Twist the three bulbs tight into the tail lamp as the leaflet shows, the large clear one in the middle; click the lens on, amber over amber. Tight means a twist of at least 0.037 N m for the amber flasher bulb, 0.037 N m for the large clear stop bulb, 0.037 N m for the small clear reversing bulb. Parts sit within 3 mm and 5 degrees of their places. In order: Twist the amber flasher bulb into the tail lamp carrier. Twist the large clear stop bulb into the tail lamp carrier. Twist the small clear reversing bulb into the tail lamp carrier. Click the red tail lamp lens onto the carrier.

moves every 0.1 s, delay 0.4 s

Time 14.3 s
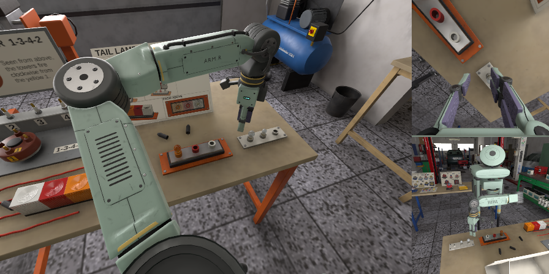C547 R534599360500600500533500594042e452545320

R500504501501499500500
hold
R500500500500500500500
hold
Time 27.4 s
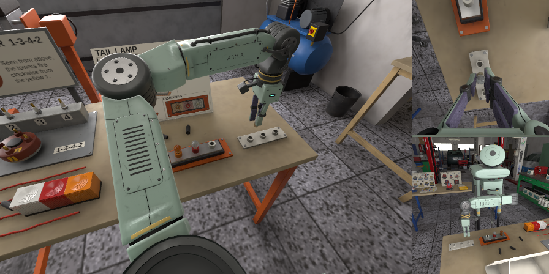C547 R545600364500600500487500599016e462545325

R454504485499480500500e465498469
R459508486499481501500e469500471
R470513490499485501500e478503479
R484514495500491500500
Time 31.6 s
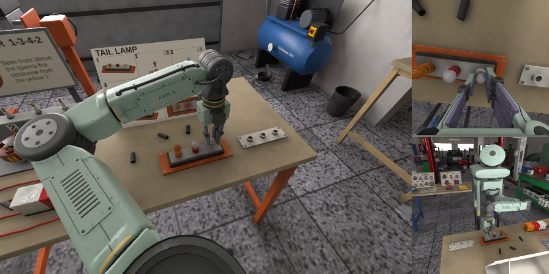C547 R506610352500600500591500541024e429565309

R477467491505486503500e489462473
R463471485506482504500e480475463
R454483481506481504540e475487457
R447492479505480505500e473493452
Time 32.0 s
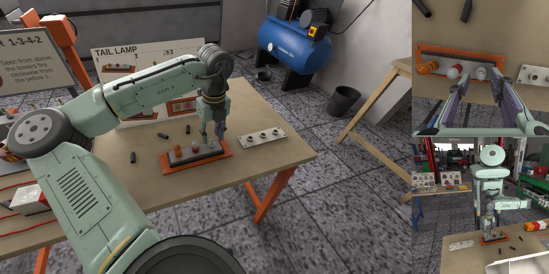C547 R506606352499600501590500544043e429562308

R446497479505481505500e476495451
R446500478504481506500e480496451
R447499479504481506500e484498453
R446499478503481507500e487498453
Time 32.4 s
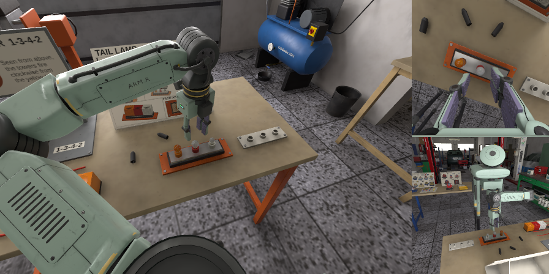C547 R490596346493599509576500565045e422551294

R446499478503481507500e490498454
R447500478503481507500e494497456
R447499479503481508500e496496457
R446499478502481508500e498497460
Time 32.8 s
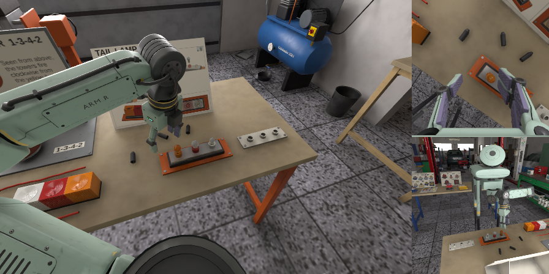C547 R468595337483598512556500583078e412549274

R445499477501480508500e500497463
R446500478501480508500e502496466
R447500478500481508500
R447500478500481508500
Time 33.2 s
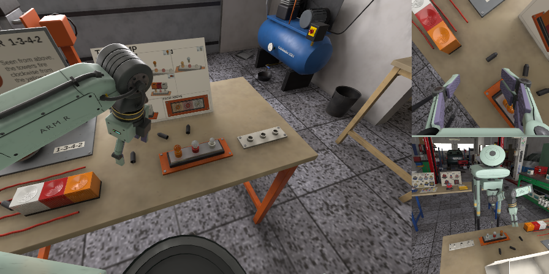C547 R449595330472595511535500594083e409548255

R448502478500481508500
R450508479499482508500e504497483
R455513482498483507500
R468516487499487506500
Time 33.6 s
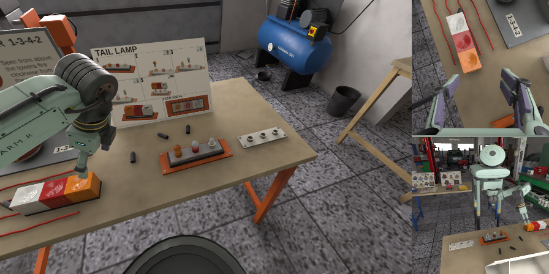C547 R426595321460591503507500600083e409548240

R482515493499492504500
R493510498
hold
hold
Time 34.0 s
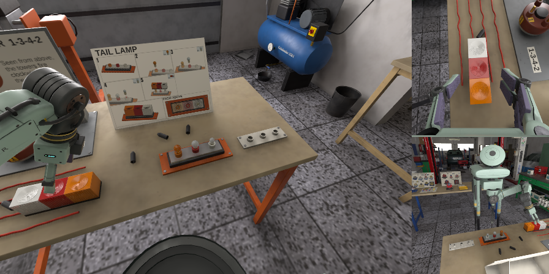C547 R404598313451587489479500598083e409548233

hold
R500500500
hold
hold
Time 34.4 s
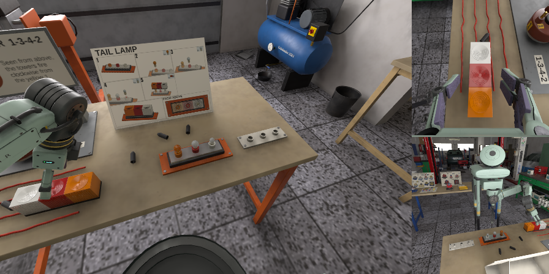C547 R401602311450585486475501597083e409549233

R499507500
R498514499501500500500
R495522498
R492526498
R491528498e498510497
R491525498e498509497
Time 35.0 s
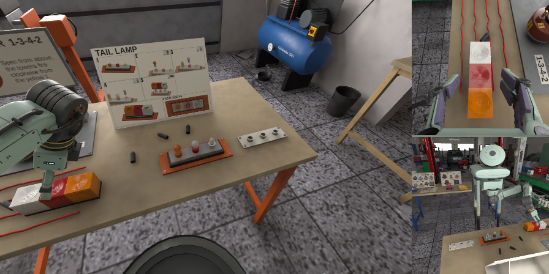C547 R401603312449585487475500597082e409550232

R493519498
R496512498
R498505499
R500502499
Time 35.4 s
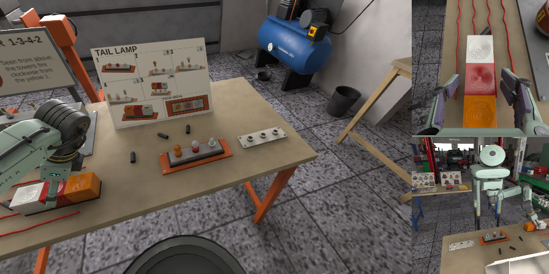C547 R398614311450585487475500597083e408554231

hold
R500500500500500500463
hold
hold
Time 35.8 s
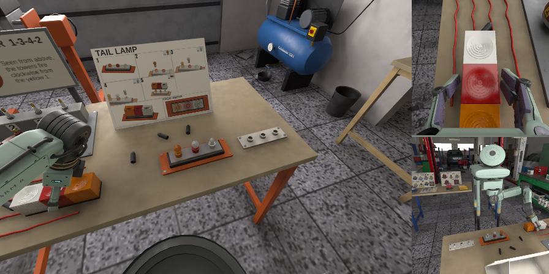C547 R396618310449585487475500597083e407557230

hold
hold
hold
hold
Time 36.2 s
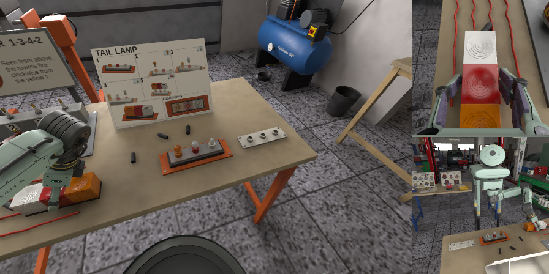C547 R396618310449585487475500597072e407557230

hold
hold
hold
R500493500
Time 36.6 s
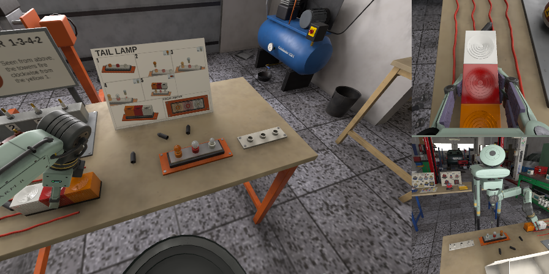C547 R396618310449585487475500597056e407557230

R500484500500499500500
R500476500500496500500
R500472500500492500500e506475507
R501471499500486499500e509465512
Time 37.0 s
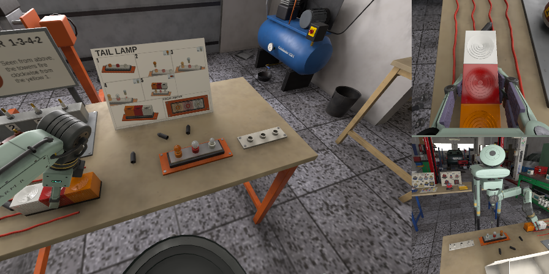C547 R396618310450585487475500597055e407557230

R501472500500482499500e507472515
R503474501501480498500e503484516
R505476501501480498500e502489516
R509477503501480498500e502490516
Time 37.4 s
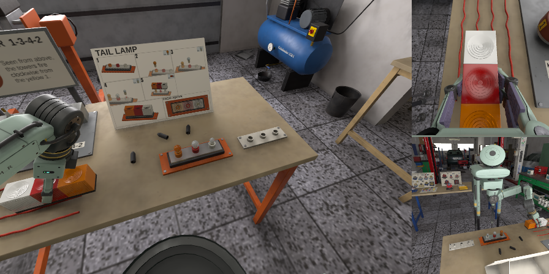C547 R396608310451585483467500594055e408552231

R514480505502480498500e502492517
R519484507503480497500e502492517
R521489508503480497500
R524494509503479497500
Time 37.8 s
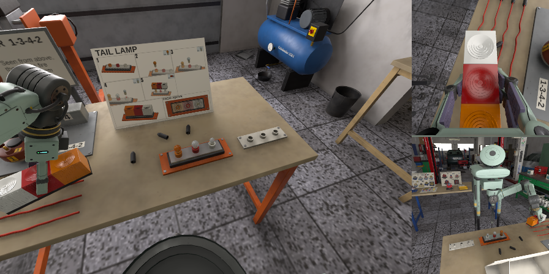C547 R397598310460587472442500582055e411543237

R525498510504479497500
R524499510504480497500
R524499510504480498500
R525500511504480498500e502496508
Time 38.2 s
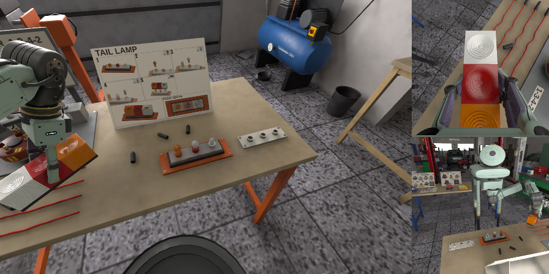C547 R405592313472590465421500562055e411540244

R525500511505480498500
R524500510505479499500
R524500510504480499500
R524500510503480499500e499502507
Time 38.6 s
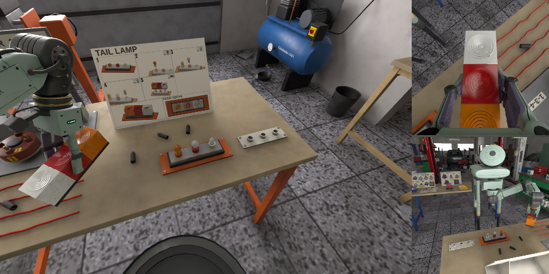C547 R415591317486592464407500536055e411540249

R525500510503480500500
R524500510502480500500
R524499510502480500500
R524499510501480500500
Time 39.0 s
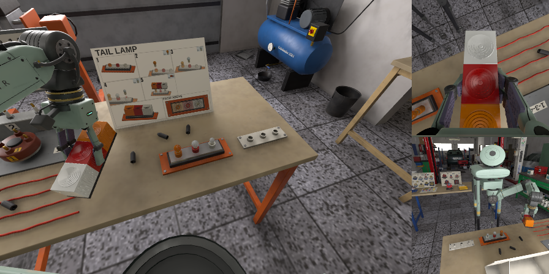C547 R426592321497594467400500508055e412539252

R524500510501480500500
R524500510500480499500e501499508
R524499510499480499500e497508510
R525499510498479498500e495513511
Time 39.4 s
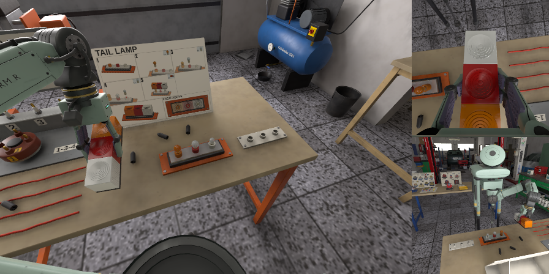C547 R436592325506595471402500479055e413538254

R525500510498480498500
R524500511498480498500e500504509
R525499510498480498500e497510509
R525500510498479497500e497511508
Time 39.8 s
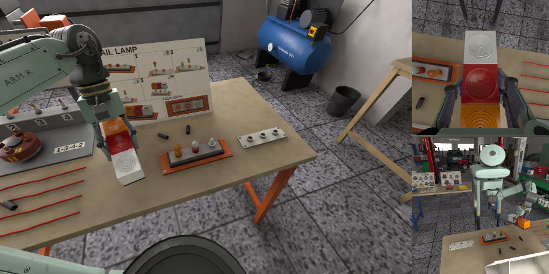C547 R446592329514595473412500452055e413538258

R524500510497480496500e496513508
R524500510497479496500e496514507
R525499511498480495500e496512505
R525499511498480495500e495515503
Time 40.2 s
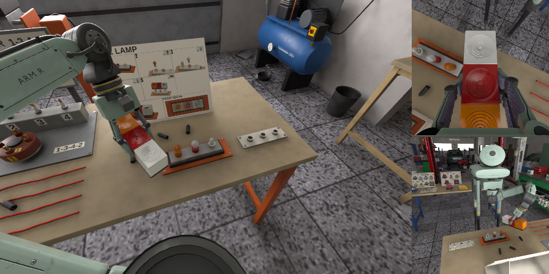C547 R456592333524594475429500429055e412542262

R524499510498480495500e496514503
R524500510498480495500
R524499510499480496500
R524499511500479496500e497508499
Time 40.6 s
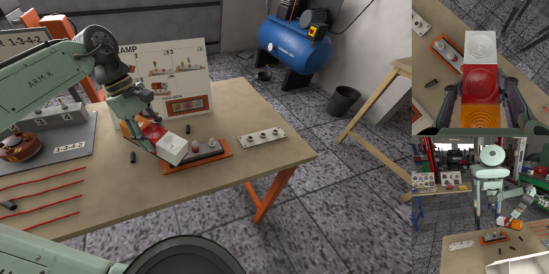C547 R466592337536591481452500412055e411546265

R524500511500479496500e496512499
R523502511500480496500
R524503510500480497500
R523504510501479498500
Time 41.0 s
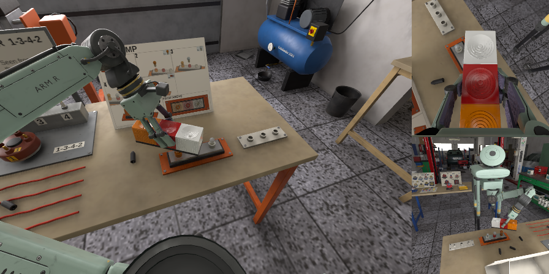C547 R475591340545589488475500403055e410549266

R521507510501480498500
R516510508501483499500
R510511505501488499500
R504508502
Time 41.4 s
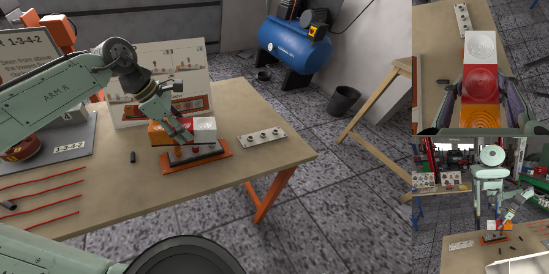C547 R486592345551586504508500400055e409551266

R501503501500498500500
hold
R500500500
hold
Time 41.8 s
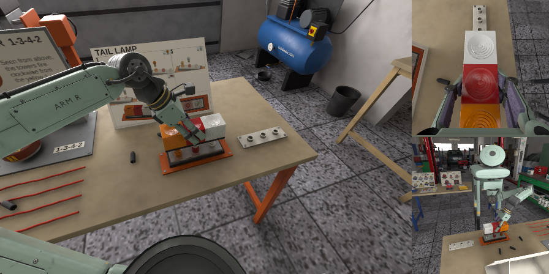C547 R493596348550585516530500404055e410547264

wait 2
R500506499e500498499
R501513499
R501520499
R500523500
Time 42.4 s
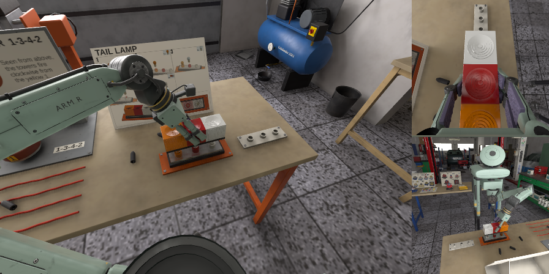C547 R493597348550585516530500405055e411547264

R500522500
R500520500
R500515500
R499512500
